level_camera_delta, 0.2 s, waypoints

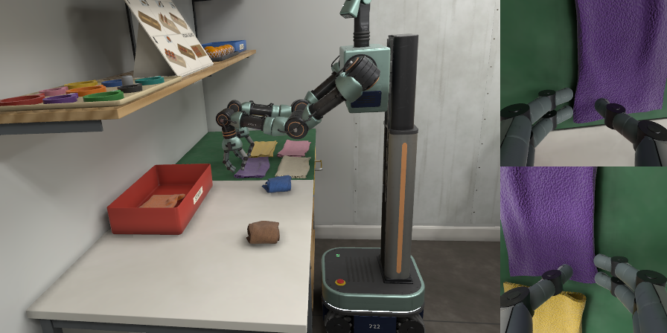R -72 591 1918, 13 99 -5, -99 13 -1, 24, tips 0 -21 146, 12 20 147, -12 20 147. L -100 591 1721, 13 99 2, 96 -12 -24, 24, tips 0 22 145, 12 -20 146, -12 -20 146. Base. Camera 630, -2 32 95, 100 7 0

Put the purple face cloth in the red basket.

R499507501500497500501t500499500i500500500m500501500 L501507500500502500499t500500500i500499500m500500500 B500500500
